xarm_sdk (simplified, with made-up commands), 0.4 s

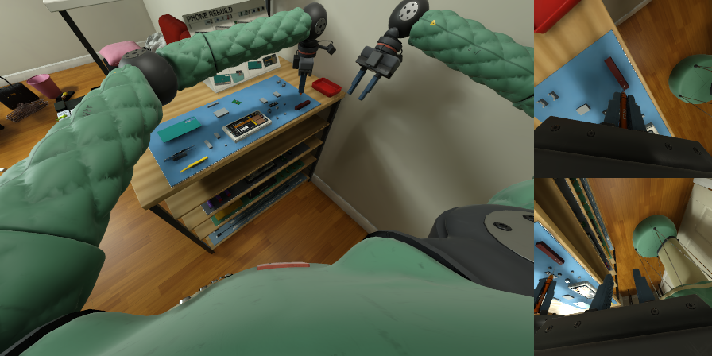R 614 -456 157, -20 46 -86, -91 -41 0, 34. L 781 -328 101, 0 0 -100, -94 35 0, 12. Base. Camera 131 -25 504, 54 -13 -83, -24 -97 0
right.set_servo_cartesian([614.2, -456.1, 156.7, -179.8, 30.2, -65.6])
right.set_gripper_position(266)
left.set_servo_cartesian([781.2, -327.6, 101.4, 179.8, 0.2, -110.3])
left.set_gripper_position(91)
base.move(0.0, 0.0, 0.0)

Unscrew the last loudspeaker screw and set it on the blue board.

right.set_servo_cartesian([614.3, -455.9, 156.7, -179.8, 30.2, -65.6])
left.set_servo_cartesian([791.0, -350.6, 91.1, 180.0, -0.2, -125.0])
left.set_gripper_position(2)
base.move(0.1, -0.1, 0.0)
